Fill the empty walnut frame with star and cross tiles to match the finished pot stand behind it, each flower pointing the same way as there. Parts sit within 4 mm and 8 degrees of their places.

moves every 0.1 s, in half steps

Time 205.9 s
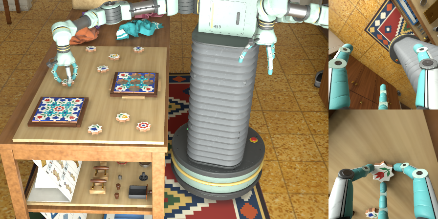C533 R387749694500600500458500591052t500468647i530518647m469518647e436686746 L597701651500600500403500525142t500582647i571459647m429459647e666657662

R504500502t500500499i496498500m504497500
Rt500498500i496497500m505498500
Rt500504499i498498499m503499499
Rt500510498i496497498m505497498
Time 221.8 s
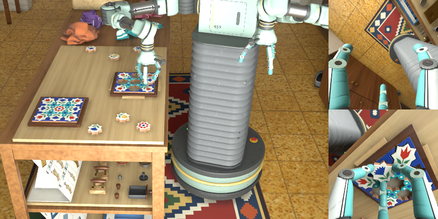C533 R480745692500600500407500462046t500468647i527514646m474515646e436688747 L597701651500600500403500525142t500582647i571459647m429459647e666657662

Rt500502500i499499500m501498500
Rt500499500i501500500m499500500
Rt500498500i502501500m498501500
Rt500497500i503502500m497502500
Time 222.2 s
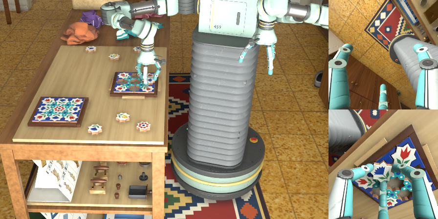C533 R480745692500600500407500462048t500466647i528515646m473515646e436688747 L598701651500600500403500525142t500582647i571459647m429459647e666657662

Rt500496500i504502500m496502500
Rt500488500i512508500m487508500
Rt500491500i514509500m486509500
Ri513508500m486508500
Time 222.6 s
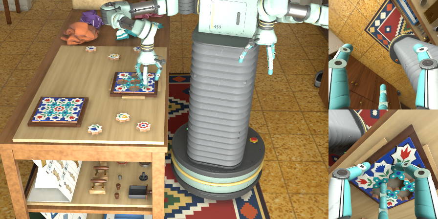C533 R480745692500600500407500462069t500456647i537521646m464521646e436688747 L598701651500600500403500525142t500582647i571459647m429459647e666657662

Ri509506500m491506500
hold
R501492502i502502500m497502500
R502482499500502500500i500500501m499500500
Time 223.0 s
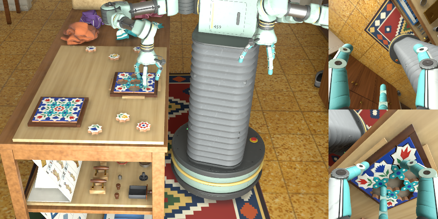C533 R480745692500600500407500462083t500455647i545526646m455526646e436688747 L598701651500600500403500525142t500582647i571459647m429459647e666657662

R507472489i497498501m503498501
R515470473498504501500i495497500m505497501
R531472438498508501500i495497500
R545476405500514500500m503498500
